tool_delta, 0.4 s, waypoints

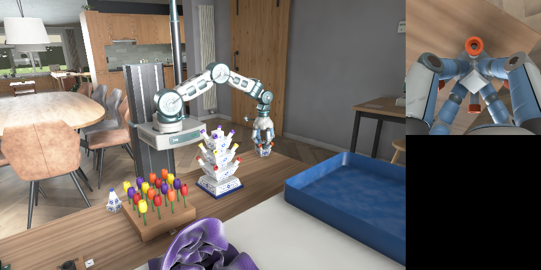R 302 501 1262, 1 100 0, 96 0 29, 23, tips 0 -20 157, 22 0 157, 0 22 158, -21 0 157. Base. Camera 1306, -2 32 95, 100 5 0

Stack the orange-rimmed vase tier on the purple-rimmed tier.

R486475430500501500485t500516492i478500487m500476487r522500488 B500500501
